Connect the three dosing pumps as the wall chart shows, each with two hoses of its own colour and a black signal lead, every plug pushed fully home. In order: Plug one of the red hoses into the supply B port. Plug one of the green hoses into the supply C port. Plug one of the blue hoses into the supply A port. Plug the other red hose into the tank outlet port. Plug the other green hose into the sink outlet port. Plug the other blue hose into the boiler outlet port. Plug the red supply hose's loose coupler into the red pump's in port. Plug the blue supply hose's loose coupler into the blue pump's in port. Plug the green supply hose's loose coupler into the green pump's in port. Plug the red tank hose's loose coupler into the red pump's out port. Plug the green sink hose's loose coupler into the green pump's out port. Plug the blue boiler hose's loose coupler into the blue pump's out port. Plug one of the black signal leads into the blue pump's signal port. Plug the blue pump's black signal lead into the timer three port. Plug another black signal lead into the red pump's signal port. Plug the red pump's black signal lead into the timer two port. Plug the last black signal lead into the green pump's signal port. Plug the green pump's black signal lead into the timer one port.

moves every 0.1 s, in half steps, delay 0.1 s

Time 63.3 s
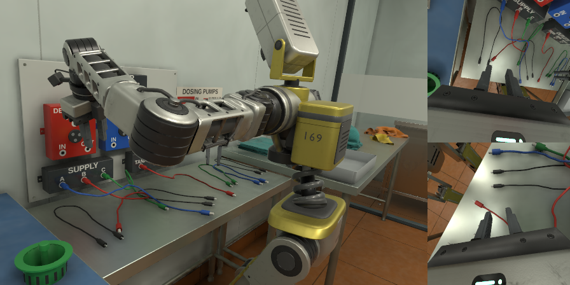C514 R515594530507587451401499485031e580548584 L436552427495592539553469579030e487527359

R570550553500452498500
R546556535500468498500
R521548517502486498500
R507530507502496500500
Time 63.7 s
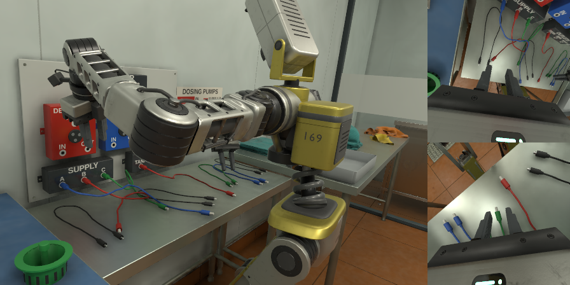C514 R528604539522586454410500456031e585549584 L436552427495592539553469579030e487527359

R502516502500498500500
R500506502
hold
hold
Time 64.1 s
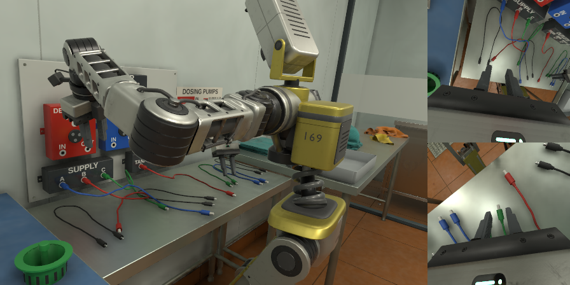C514 R529607540523586455411500455031e585550584 L436552427495592539553469579030e487527359

R500524500500496500500
R500546500502492500500
R500548498502494500500
R500536498
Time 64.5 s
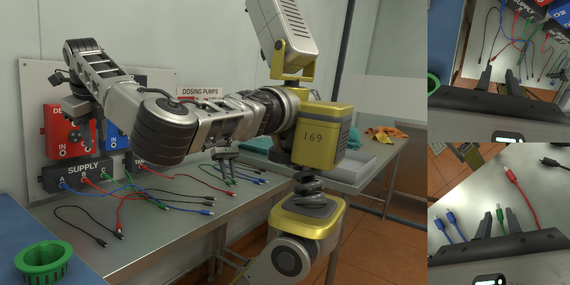C514 R529613540525586456412501452031e583553583 L436552427495592539553469579030e487527359

R502522500
R500510502500500502469
hold
hold
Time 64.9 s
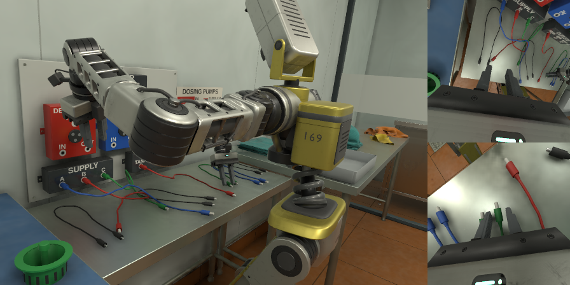C514 R529617540524587456412500452015e584554582 L436552427495592539553469579030e487527359

hold
R500496500
R500478500
R500454500
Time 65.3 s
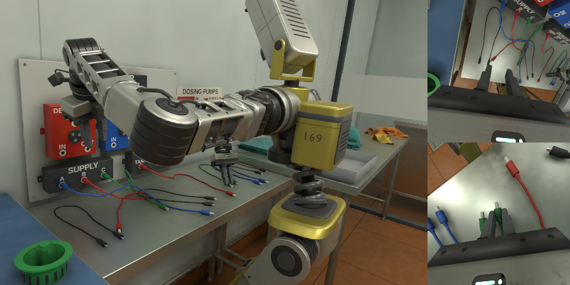C514 R529617540524587457412500452015e584554583 L436552427495592539553469579030e487527359

R500422500
R495398497e496460513
R476390492498510498500e482458511
R451400484498522498500
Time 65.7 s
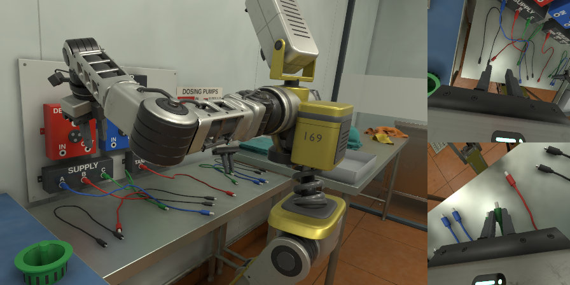C514 R528601540524587457412500452015e584548585 L436552427495592539553469579030e487527359

R421442475500536498500
R399488468500548500500
R393512467500560500500
R398518475500568502500
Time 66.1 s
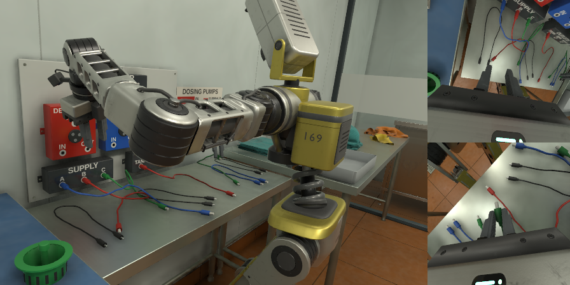C514 R513588535513587452403501475015e574545584 L436552427495592539553469579030e487527359

R407518479500576502500
R416516486500582502500e487506494
R421514489500584502500
R423512491500586502500
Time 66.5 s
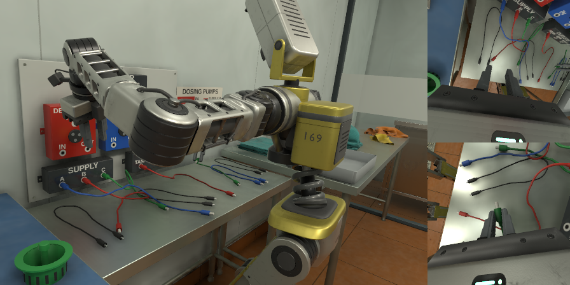C514 R490592530482587454407501537015e567548581 L436552427495592539553469579030e487527359

R428512492500588502500
R434512495500590502500
R441514498500594502500
R447514499500596502500
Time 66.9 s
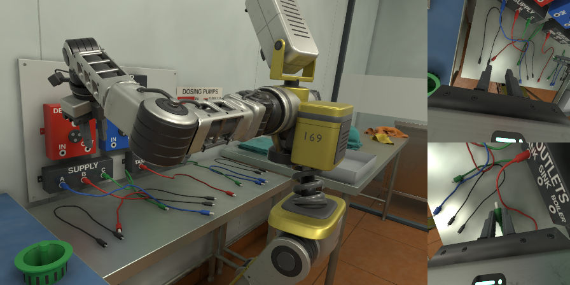C514 R475594529457587475450500586015e560551578 L436552427495592539553469579030e487527359

R454514502500596500500
R458514505502598500500
R463514506502596500500
R466514506500590502500
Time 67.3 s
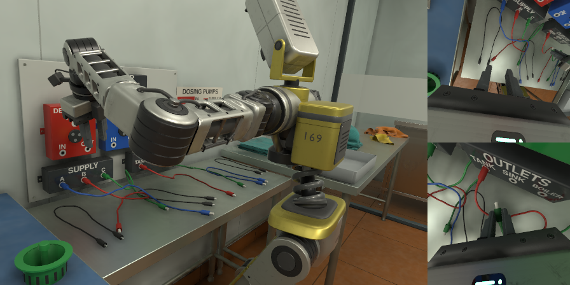C514 R465597529452587510519500598015e547556567 L436552427495592539553469579030e487527359

R474510504500570502500e448508446
R484506503500548500500
R490502502500526500500
R496502501500512500500
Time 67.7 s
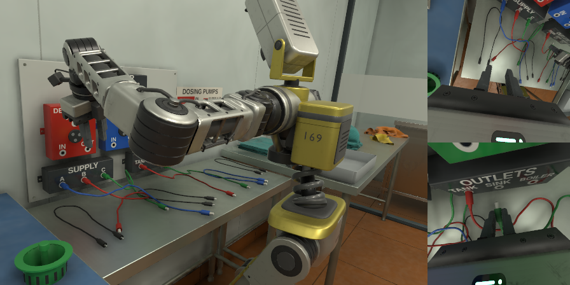C514 R461599530460587529559500581015e539558559 L436552427495592539553469579030e487527359

hold
hold
hold
hold
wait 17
